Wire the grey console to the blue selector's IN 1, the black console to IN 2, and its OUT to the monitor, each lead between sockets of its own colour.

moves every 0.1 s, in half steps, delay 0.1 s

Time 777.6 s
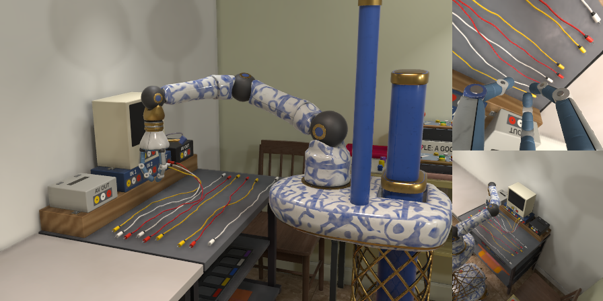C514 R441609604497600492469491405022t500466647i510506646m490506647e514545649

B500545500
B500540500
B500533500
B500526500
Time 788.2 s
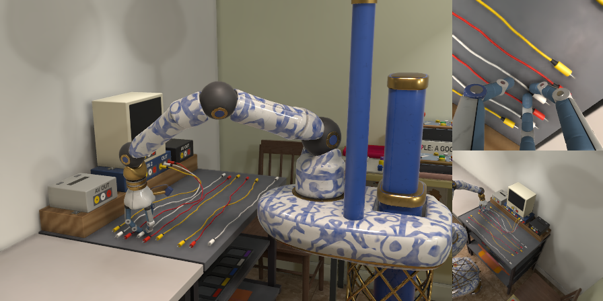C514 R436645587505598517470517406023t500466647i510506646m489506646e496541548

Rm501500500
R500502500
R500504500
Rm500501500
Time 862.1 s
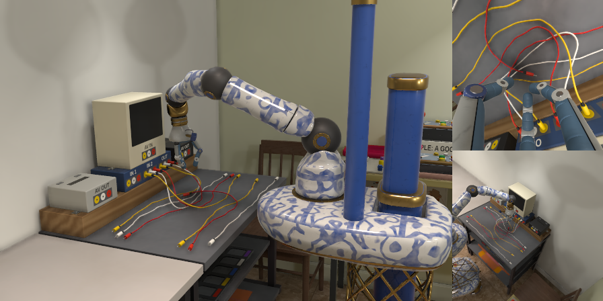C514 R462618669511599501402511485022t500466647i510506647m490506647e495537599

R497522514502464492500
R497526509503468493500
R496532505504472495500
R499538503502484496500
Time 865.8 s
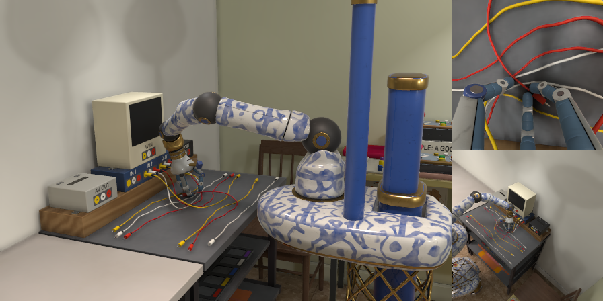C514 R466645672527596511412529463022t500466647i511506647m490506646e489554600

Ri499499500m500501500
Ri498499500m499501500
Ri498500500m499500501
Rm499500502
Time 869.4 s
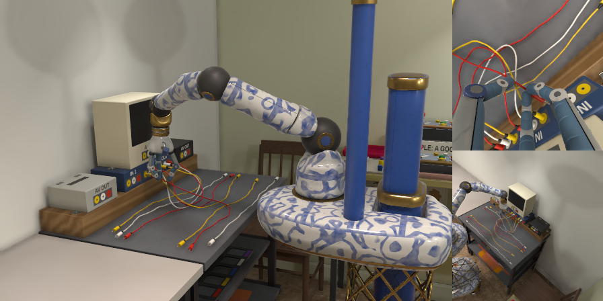C514 R440623646493600501402493520017t500466647i507502645m491502646e492536583

R475518513
R484512509
R492506506
hold
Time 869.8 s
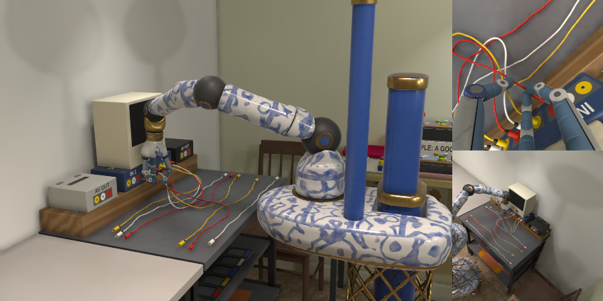C514 R435626647493600501402493520017t500466647i507502645m492502646e490541587

R500500500
hold
hold
R497498502501512502500
R491498504501520502500
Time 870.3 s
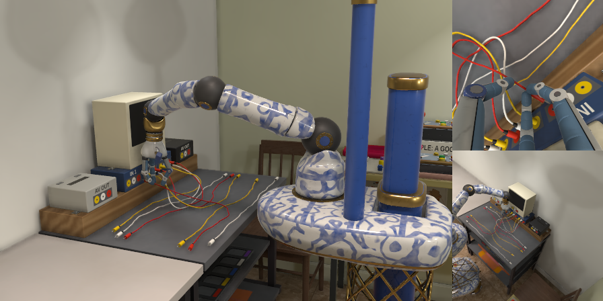C514 R435626648493600502403493521017t500466647i507502645m492502646e490541587

R491498504500514500500
R491498504
R493498505
R495500503
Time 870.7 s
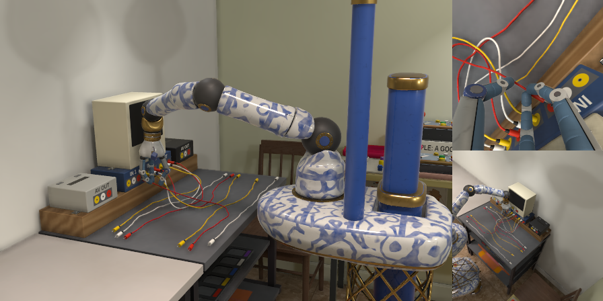C514 R433625648493600502405492529017t500466647i507502645m492503646e490543588

R494500502
R494500502
R497500502
hold
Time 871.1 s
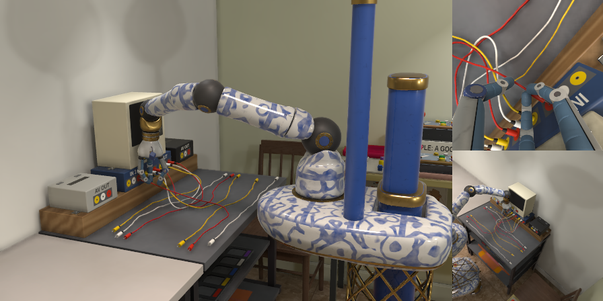C514 R432626649493600502405492529017t500466647i507502645m492503646e489544589

hold
hold
hold
R497496499501504502500
R496492498502508506500
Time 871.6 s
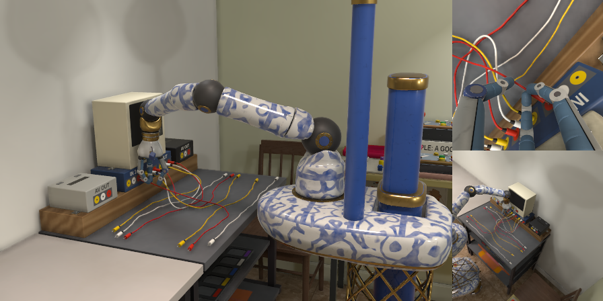C514 R432625649492600503405492530017t500466647i507502645m492503646e490543589

R498492497503508508500
R498492497502506506500
hold
R498498501
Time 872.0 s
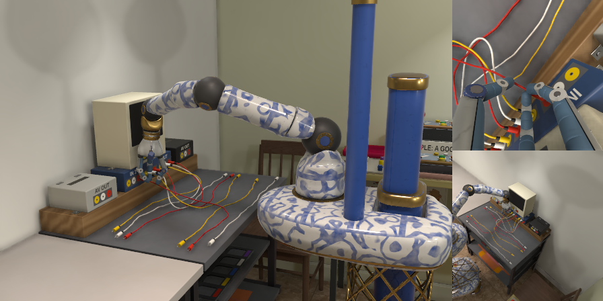C514 R431624648488599504407488535017t500466647i507501645m492502646e490541586

hold
hold
hold
R497496499502504503500
R494494499504508509500
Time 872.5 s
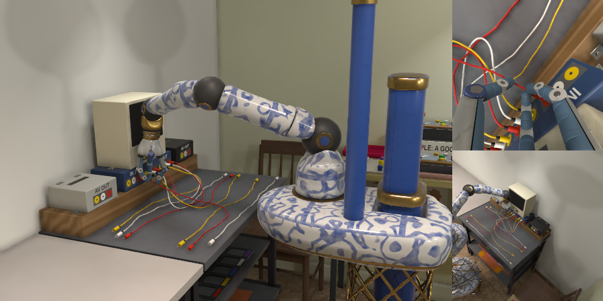C514 R431624649488599504407487535017t500466647i507501645m492502646e490541586

R488494501508506519500
R485496503511504526500e510474469
R485498503513502530500
R485502506512502528500
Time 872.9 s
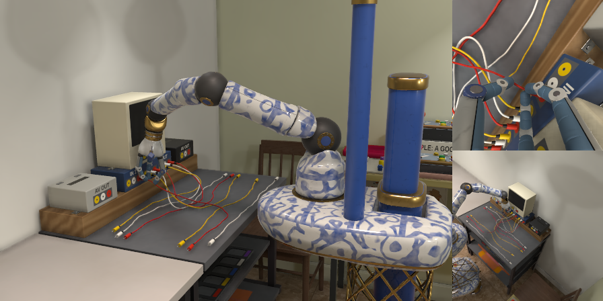C514 R429623649474596511412471538017t500465647i507499644m492499645e493535580

R490504507507500517500
hold
R498502501501500497500i491505498m508506498
R503500498496500491500
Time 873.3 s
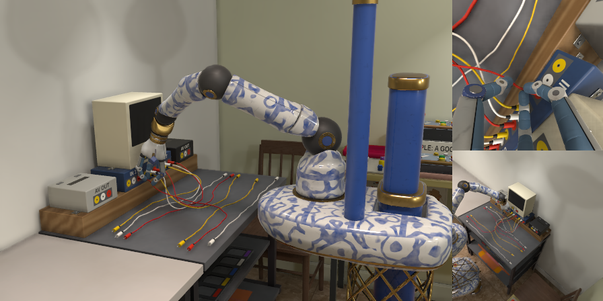C514 R428623649465592515415462536019t500464647i507497643m492497644e494533579

R505500497493500483500
R506500498492500478500i492502497m510503497
R506500498494500485500i492500496m510500496
hold
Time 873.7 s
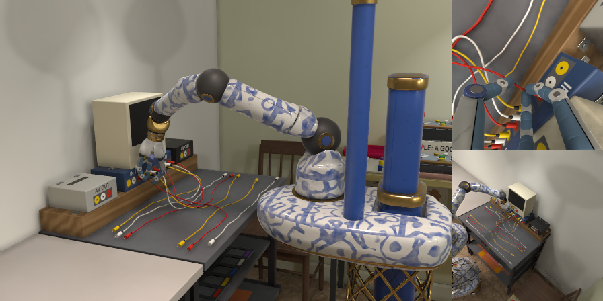C514 R429623648476597511411474538017t500466647i507502645m491503646e492536581

hold
hold
Ri505503500m497502500
Ri506504500m496502500
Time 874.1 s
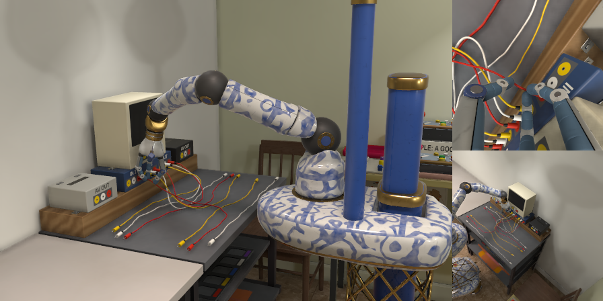C514 R430623648477597510411475538018t500466647i508503645m491504646e492536581

Ri506504500m495503500
Rm497502500
Ri500500501m500501500
Ri498499501m502500500
Ri497499501
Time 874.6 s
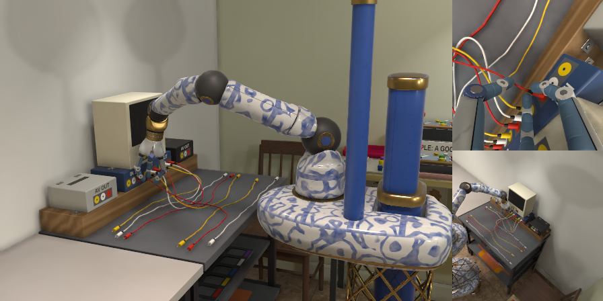C514 R430623648477597510411475538025t500466647i513507646m488506646e492536581

hold
hold
hold
R514480495
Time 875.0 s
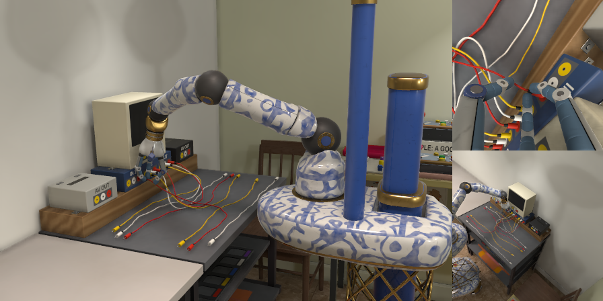C514 R430623648477597510411475538023t500466647i510506646m489506646e492536581

R533460494499502498500
R557458509498512497500e518466488
R574468529497522495500e515472494
R579476540494528492500e511482509
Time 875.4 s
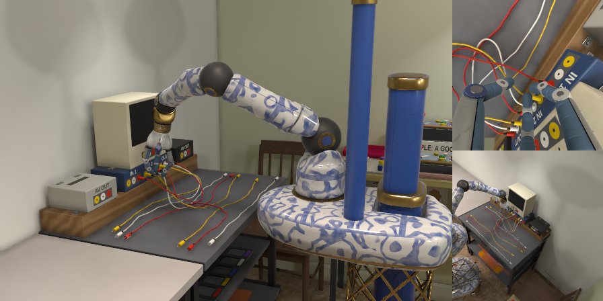C514 R441615651480597511414477546022t500466647i510506646m489506646e496529579

R578482546492532488500e505494521
R573488547490532485500e499504530
R571492546490532485500e496508537
R567496544488532486500e497510538
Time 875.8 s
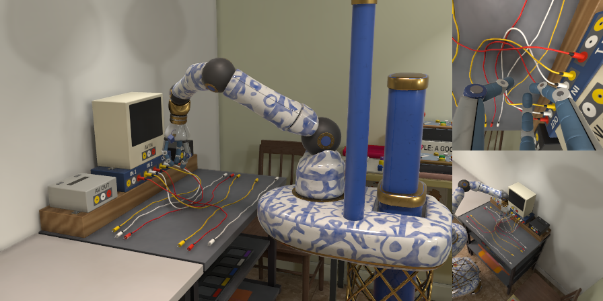C514 R458612661491599507426489567022t500466647i510506646m489506646e496528585

R566498542489532488500e498512543
R566500539488532489500e499512544
R565502538486532490500e501514548
R563502539487532492500
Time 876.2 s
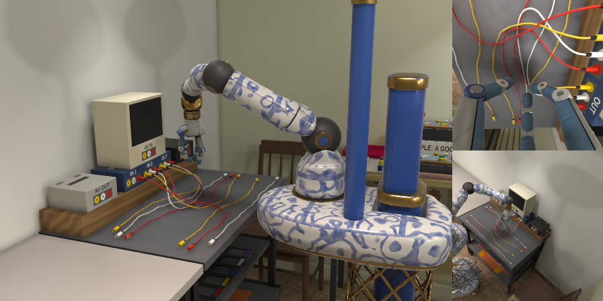C514 R473612670500600499445501583022t500466647i510506646m489506646e496531595

R566504539487532492500
R566506539487532492500
R568506538487532495500
R568506538488534496500
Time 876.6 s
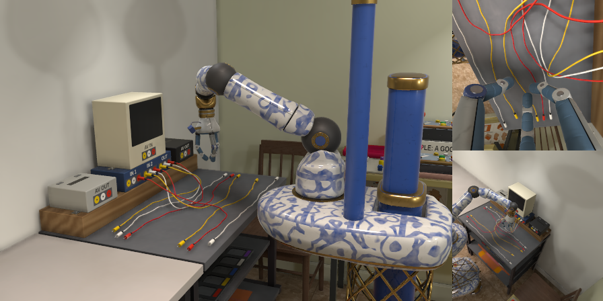C514 R488613678504599488467513594022t500466647i510506646m489506646e499533607

R571508539491534497500e515518553
R572510538494534499500
R573512539500536500500
R578514543500536500500
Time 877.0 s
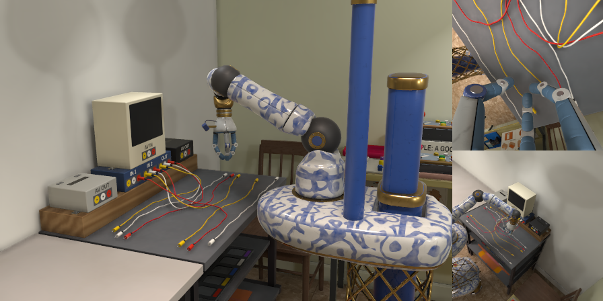C514 R504615687501599483494517598022t500466647i510506646m489506646e503536618

R579516545500536500500
R581520546502534499500e525520551
R580524549502534499500e527528554
R571532550500532500500e534530557
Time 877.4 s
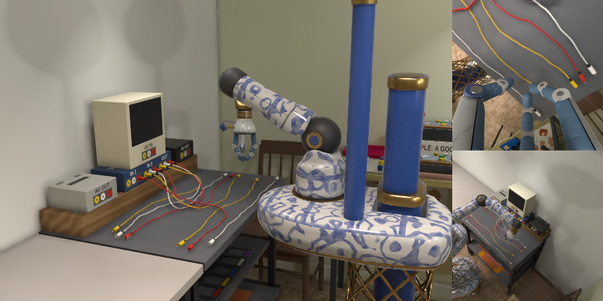C514 R521620697496598483520517596022t500466647i510506646m489506646e509540630

R560538551500526500500e535534554
R541542545502516499500
R522542536502508499500
R512536528
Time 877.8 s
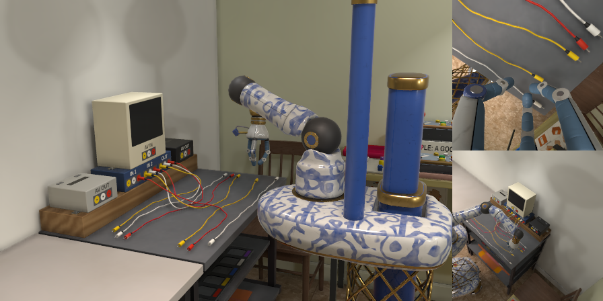C514 R531629707494598483534518592022t500466647i510506646m489506646e516548641

R509528520
R505516511
hold
hold
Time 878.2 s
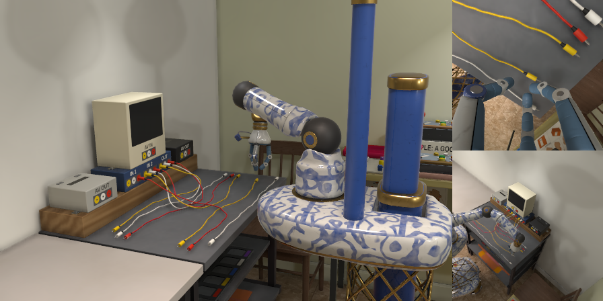C514 R532633710494598484534517592022t500466647i510506646m489506646e519551644

R500498500
hold
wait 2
R493512490500494500500
R489526481500488500500
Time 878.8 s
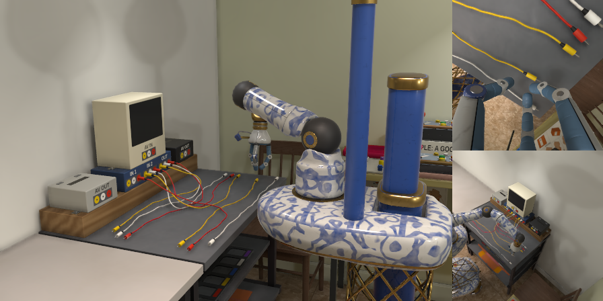C514 R532633710494599484533517593022t500466647i510506646m489506646e518551643

R487532477500486500500
R488534479500488500500
R490534485500492500500e485516493
R494530492e489522498
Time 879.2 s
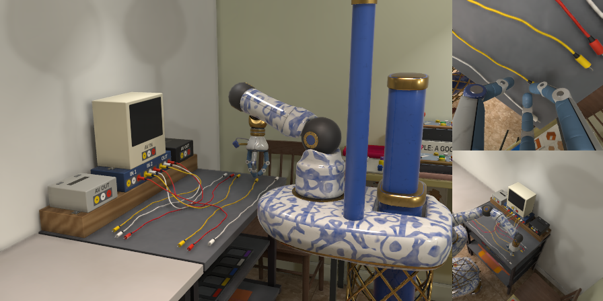C514 R529640705496599483525517595022t500466647i510506646m489506646e514553641

R498524497e497514502
R500518500e501506502
R500510500e499508503
R500502500
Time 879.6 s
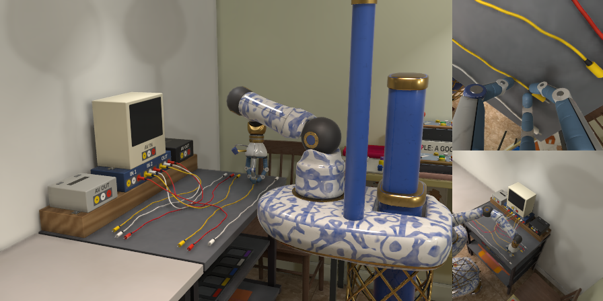C514 R529645705496598483524517596022t500466647i510506646m489506646e514556641

Ri500500501m501500501
Ri500501501
hold
Ri499501501m501501501
Ri492496497m510496495
Ri487493492m513493492
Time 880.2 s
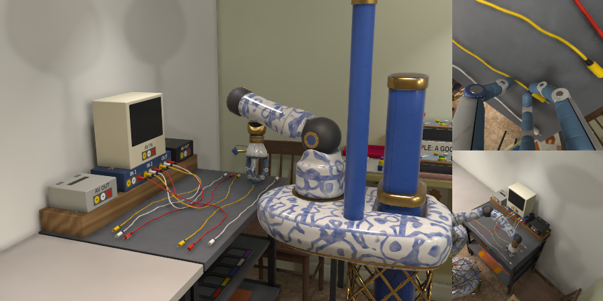C514 R529645705496599483524517596021t500466647i510505647m490505647e513556641

hold
Ri490497494m509497495
Ri491500496m508500496
Ri492501497m508501497
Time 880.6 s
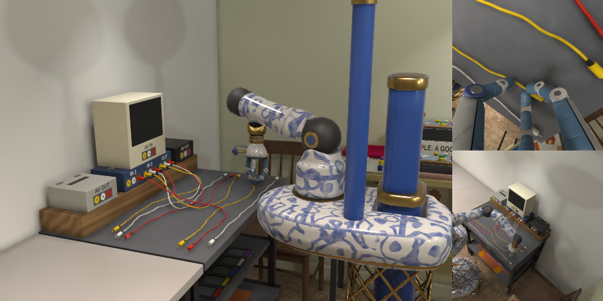C514 R529645705496599483524517596017t500466647i508501645m493501645e513556641

Ri493502497
Ri493501497m507501497
hold
hold
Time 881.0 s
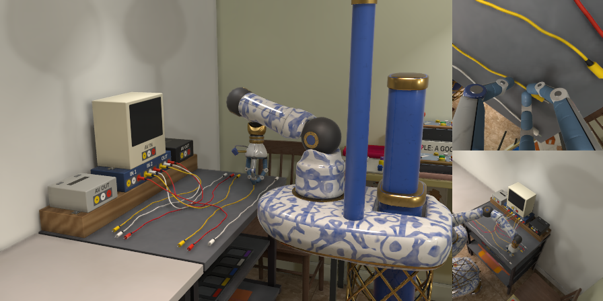C514 R529645705496598483524517596017t500466647i508502645m493502645e513556641

R500478500
R498456497
R484442484502492499500
R466434468503482501500
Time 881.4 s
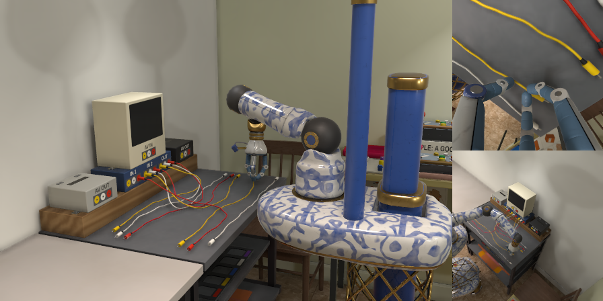C514 R528639704496599484523517596017t500466647i508503645m492503645e512550638

R448436453504474499500e462452438
R440446444504468499500e457458427
R437454441504466499500
R439458443504464499500
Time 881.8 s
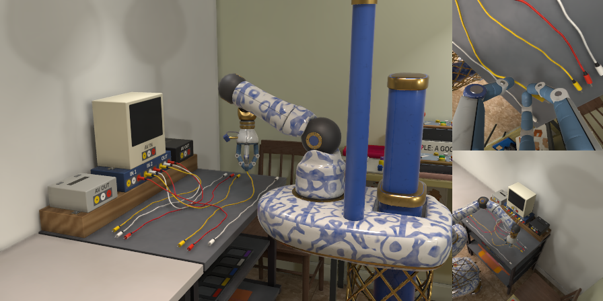C514 R517626694499599487502513599017t500466647i508503645m492503645e504539623

R440464444504464499500
R441468446504464499500
R441472446506464501500e484474431
R441476446506466501500e488478433
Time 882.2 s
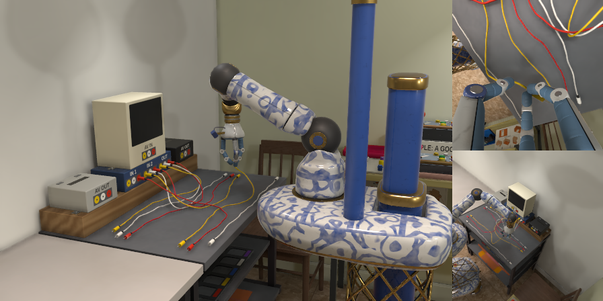C514 R503618681502600492475508596017t500466647i508503645m492503645e500532606

R442480448504466502500e494476439
R442482448504464502500e496478442
R442486448504464502500e497480443
R441490446504466502500e501482446
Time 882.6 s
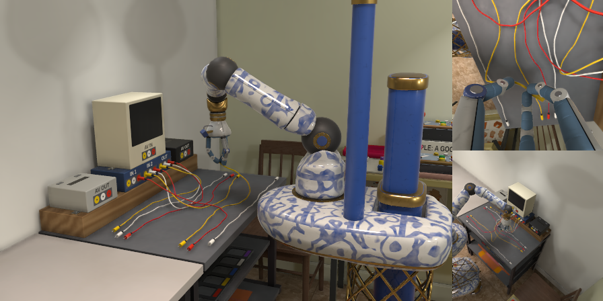C514 R490614670502600497449504586017t500466647i508503645m492503645e499527593

R441494446503466505500e504484449
R441496446503464505500e504486453
R441498446503464505500e504490456
R437500444503464505500
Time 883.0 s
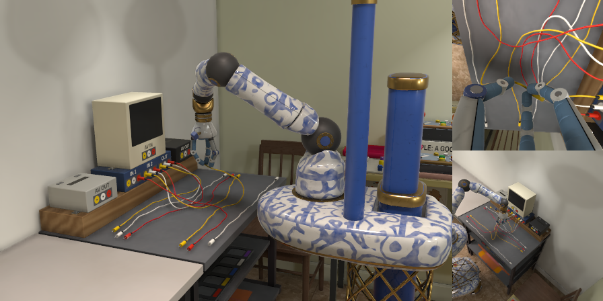C514 R477613657499600501428499569017t500466647i508503645m492503645e499524582

R434504443503466505500
R434508443503466505500
R430512441502464506500
R425512440502464506500e494510470
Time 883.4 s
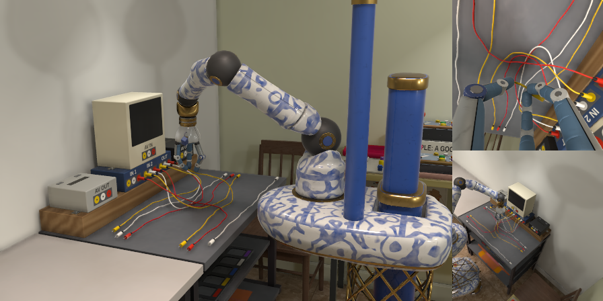C514 R462614645496600503412495547017t500466647i508503645m492503645e500523575

R419514442502470506500
R416518446501476504500
R419522461501486504500
R425526476
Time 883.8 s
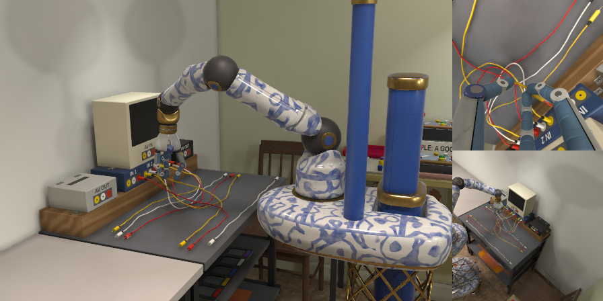C514 R444618632492600502404492528017t500466647i508503645m492503645e496529571

R437526497
R451526514e474548523
R465522517e479540522
R475516513
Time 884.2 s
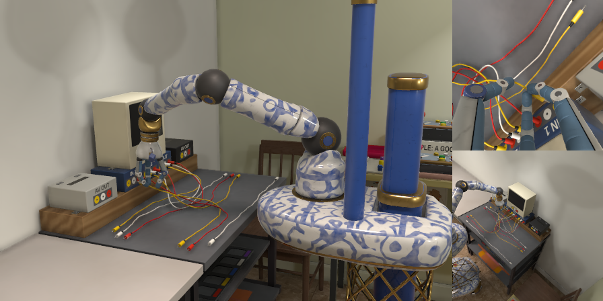C514 R432624632491600502404491527017t500466647i508503645m492503645e491539575

hold
R498502504500500500500
hold
hold
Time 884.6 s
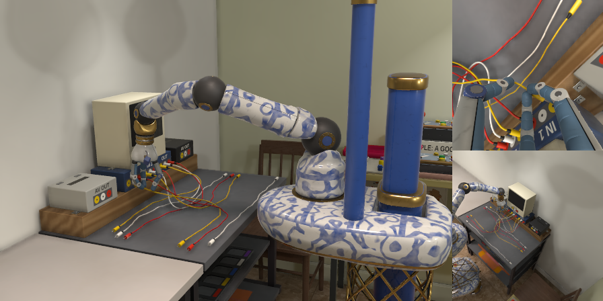C514 R429625633491600502404491527017t500466647i508503645m492503645e490540577

hold
R496496501500504500500
R491496504501506497500
R489498505501504497500
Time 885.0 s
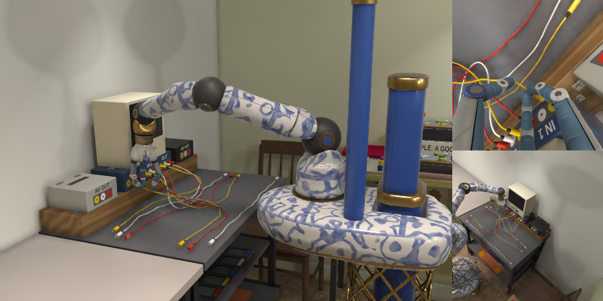C514 R428625633492600503405492529017t500466647i508503645m492503645e490541577

R487498506
R491498504
R492500503
hold
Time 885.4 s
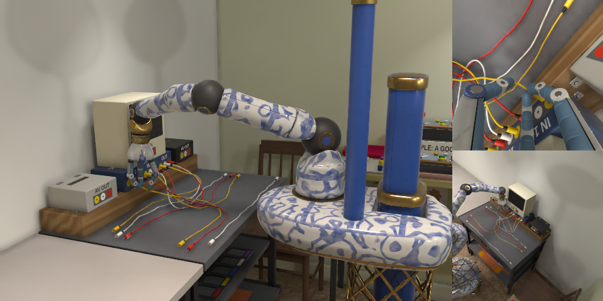C514 R426625634493600503405492530017t500466647i508503645m492503645e489543579

hold
hold
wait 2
R500496500502504503500
R497494499502506506500
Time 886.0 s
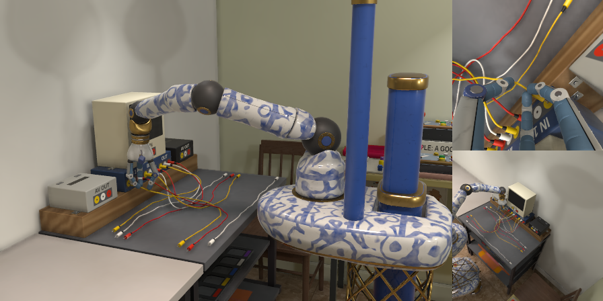C514 R426625635492600503405492530017t500466647i508503645m492503645e489543579

R496494498502506506500
R496496501502506506500
R497496499
hold
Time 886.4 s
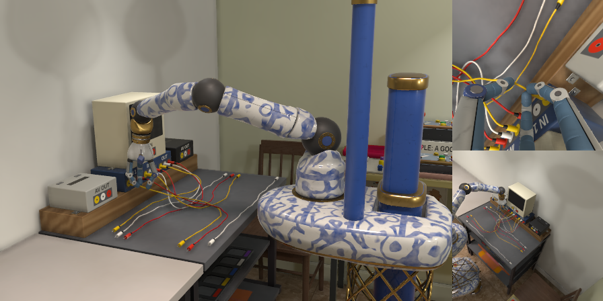C514 R425624634488599505407487534017t500466647i508502645m492502645e490541577

hold
hold
hold
R497498502502502503500
R494496502504504509500
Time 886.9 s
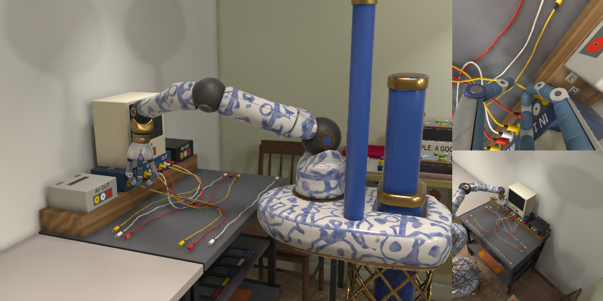C514 R425623634488599505407487535017t500466647i508501645m492502645e490541577

R491494501508506519500
R487498502511504526500
R486500505512502531500
R487502506512500528500
